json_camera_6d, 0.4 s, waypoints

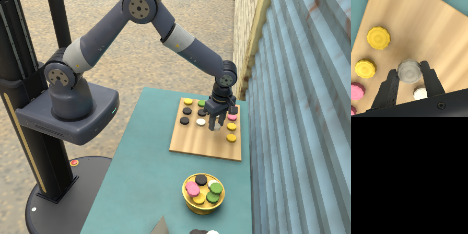R 151 29 1091, -5 75 66, -81 36 -47, 36. Base. Camera 792, 5 -75 -65
{"arm": {"position": [0.151, 0.029, 1.091], "rotation": [0.590, 0.553, -0.588, -0.806, 0.359, -0.472], "gripper": 0.036}, "base": [0.000, 0.000, 0.000]}

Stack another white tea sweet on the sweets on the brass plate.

{"arm": {"position": [0.125, 0.092, 0.959], "rotation": [0.767, 0.455, -0.453, -0.640, 0.485, -0.596], "gripper": 0.034}, "base": [0.000, 0.000, 0.000]}
